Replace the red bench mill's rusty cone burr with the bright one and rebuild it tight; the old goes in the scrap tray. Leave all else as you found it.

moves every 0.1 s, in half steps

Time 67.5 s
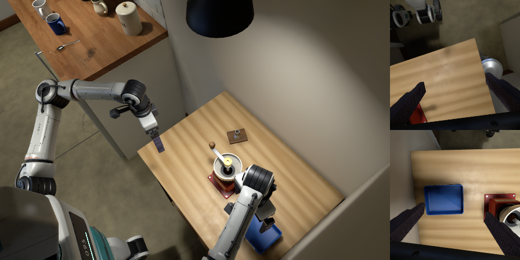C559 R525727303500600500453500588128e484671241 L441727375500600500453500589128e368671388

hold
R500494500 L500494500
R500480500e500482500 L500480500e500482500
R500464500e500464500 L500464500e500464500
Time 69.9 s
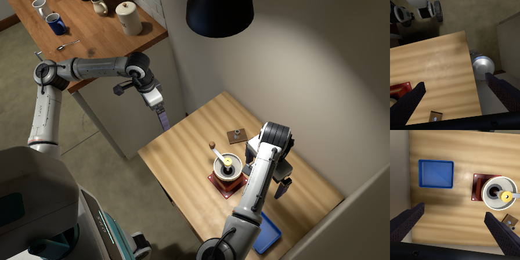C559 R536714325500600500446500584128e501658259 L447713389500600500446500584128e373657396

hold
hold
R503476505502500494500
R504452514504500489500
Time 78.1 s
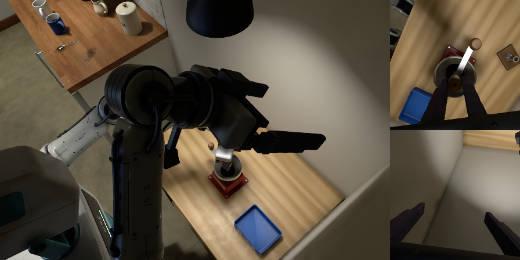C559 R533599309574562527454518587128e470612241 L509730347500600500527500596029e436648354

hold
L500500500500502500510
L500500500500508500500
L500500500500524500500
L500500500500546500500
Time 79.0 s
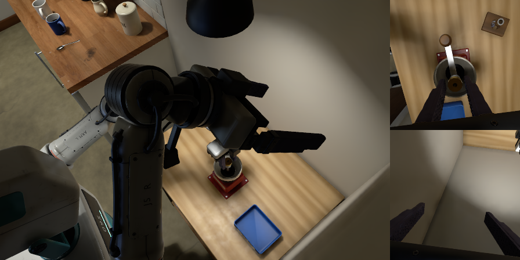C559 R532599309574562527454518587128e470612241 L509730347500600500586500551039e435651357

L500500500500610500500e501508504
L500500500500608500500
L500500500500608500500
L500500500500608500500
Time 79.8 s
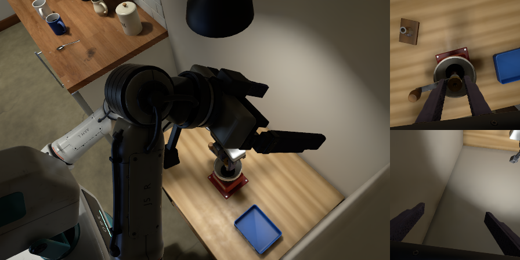C559 R532599309574562527454518587128e470612241 L509730347500600500543500410039e435656361

L500500500500608500500
L500500500500608500500
L500500500500608500500e502504501
L502500501500608500500
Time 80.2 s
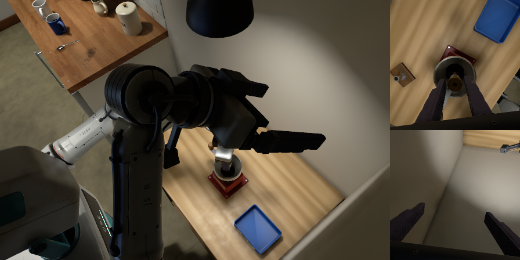C559 R532599309574562527454518587128e470612241 L509730347500600500463500407039e435658362

L501500498500610500500
L500500500500610500500
L500500500500608500500
L500500500500608500500
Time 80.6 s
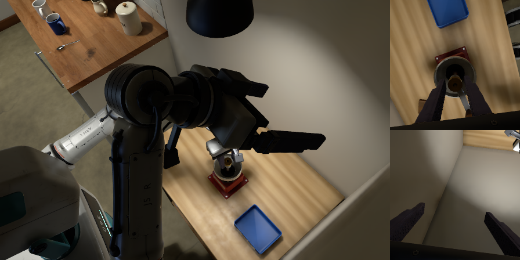C559 R532599309574562527454518587128e470612241 L509730346500600500406500465039e436661363

L500500500500608500500
L500500500500608500500
L500500500500608500500
L499502502500606500461
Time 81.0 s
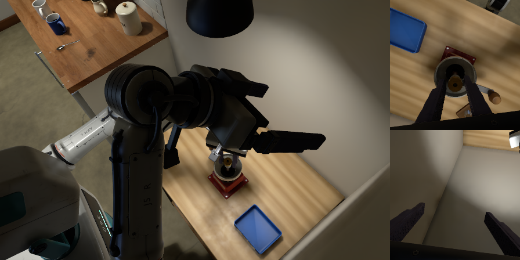C559 R533599309574562527454518587128e470612241 L509730346500600500411500546039e436663363

L500500500500586500500
L500500500500562500500e501496498
L500500500500534500500
hold
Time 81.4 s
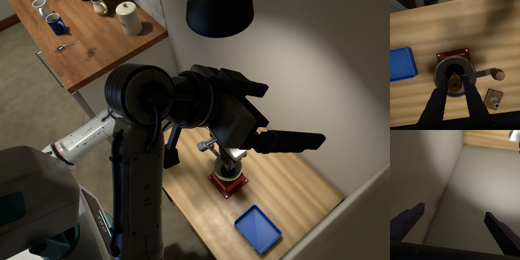C559 R532599309574562527454518587128e470612241 L509730347500600500443500582029e436663363

hold
hold
hold
L500500500500454500500
L500500500500408500500
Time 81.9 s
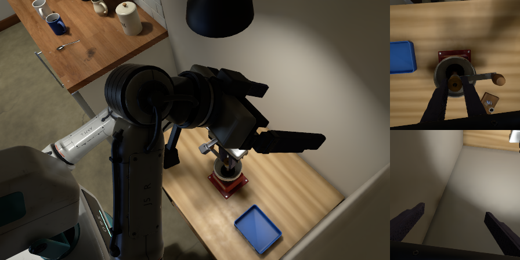C559 R532599309574562527454518587128e470612241 L509730347500600500425500566029e436663363

L500500500500392500500
L500500500500392500500
L500500500500392500500
L501498498500390500500
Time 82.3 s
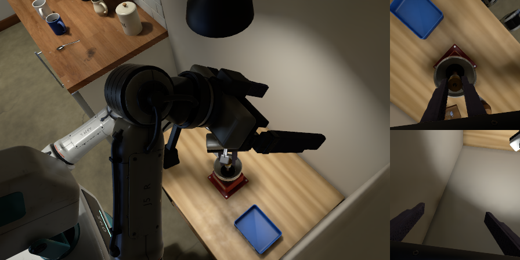C559 R532599309574562527454518587128e470612241 L509730347500600500401500490029e436662363

L501498498500390500500
L501498498500392500500
L500498500500392500500e500484494
L500498500500392500500
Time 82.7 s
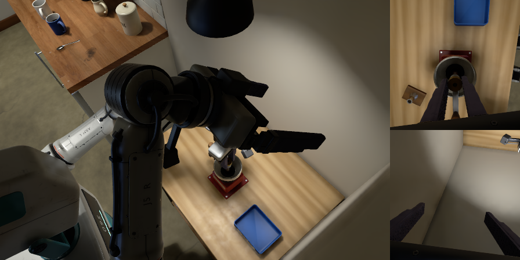C559 R532599309574562527454518587128e470612241 L509730347500600500440500420029e435659362

L501498498500390500500
L501498498500390500500
L501498498500392500500
L500498500500392500500
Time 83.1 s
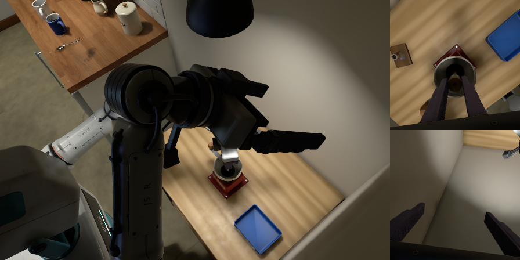C559 R533599309574562527454518587128e470612241 L509730347500600500519500402029e435657361

L500498500498392499500
R500500500 L500496500498392499500e501484492
L500496500500390500500
L500496500500390500500
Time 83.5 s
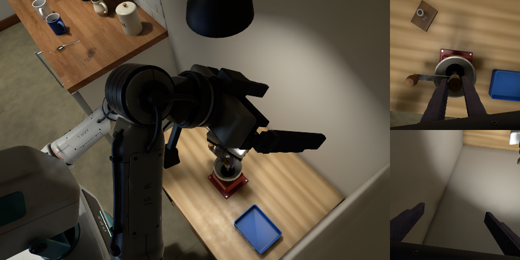C559 R533599309574562527454518587128e470612241 L509730347500600500585500448029e435654359

L500496500500392500500
L500496500500392500500
L500496500500390500500
L500496500500390500500
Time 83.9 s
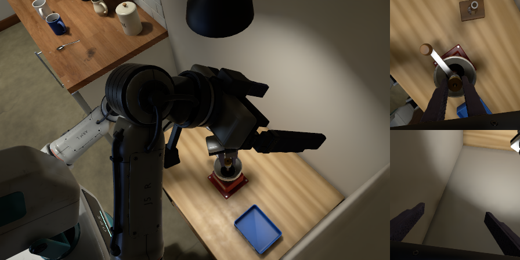C559 R533599309574562527454518587128e470612241 L509730347500600500596500528029e435652358

L500496500500392500500
L500496500500392500500
L500496500500392500500e501482484
L500496500500398500500
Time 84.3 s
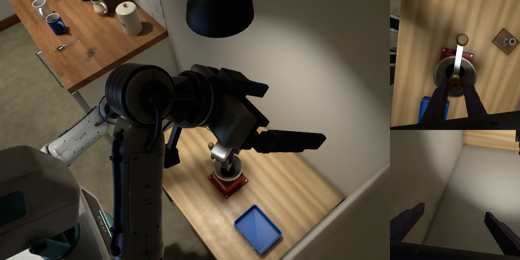C559 R533599309574562527454518587128e470612241 L509730347500600500545500589029e436649355

L500496500500436500500
hold
hold
L500496500500500500500
L500500500
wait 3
L500498500500502500510
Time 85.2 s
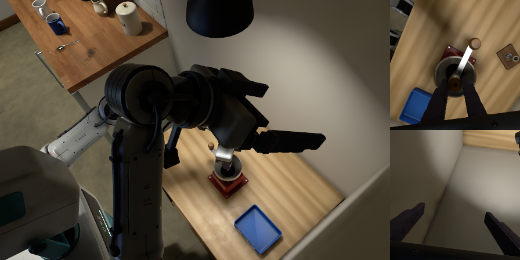C559 R533599309574562527454518587128e470612241 L509730347500600500528500596029e436648354

L500496500500508500500
L500496500500522500500
L498498499500542500500
L498502499500570500500
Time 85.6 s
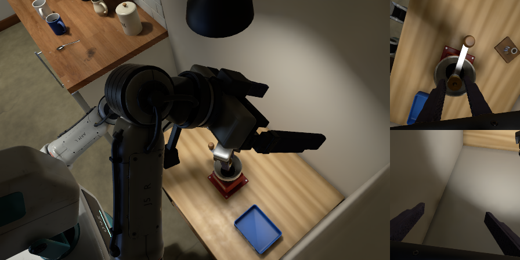C559 R533599309574562527454518587128e470612241 L509729347500600500545500590039e435648355

L498502499500590500500
L500502500500598500500
L500500500500602500500
L500500500500602500500
